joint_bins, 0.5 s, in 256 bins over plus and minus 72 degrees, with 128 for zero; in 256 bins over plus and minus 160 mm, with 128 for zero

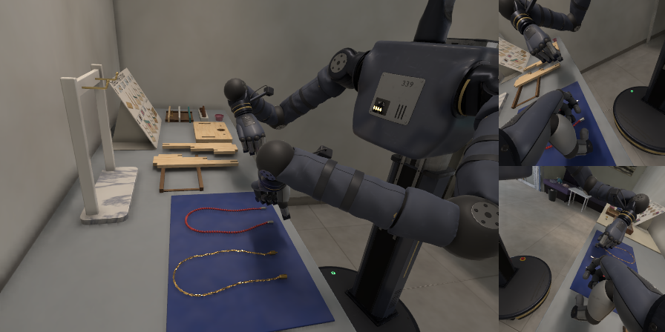R joints 19 44 -11 116 91 -99 -31, 374 -215 912, -27 6 -96, 21 98 1, 19, tips 16 23 107, 17 71 108, 6 43 74, -10 40 66, -22 39 60. L joints 57 22 -64 85 96 -85 -45, 439 13 868, -27 7 -96, 26 97 0, 19, tips 16 -23 107, 17 -70 108, 7 -43 74, -10 -40 66, -22 -39 60. Torso joints 679. Base. Camera 803 482 1249, -44 -79 -42, -89 46 8

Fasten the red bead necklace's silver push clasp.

128 128 128 128 128 128 128 51 128 128 128 128 128 128 128 128 128 128 128 128 128 128 128 125 123 125 121 124 132 124 50 128 128 128 128 128 128 128 128 128 128 128 128 128 128 128 128 128 128 128
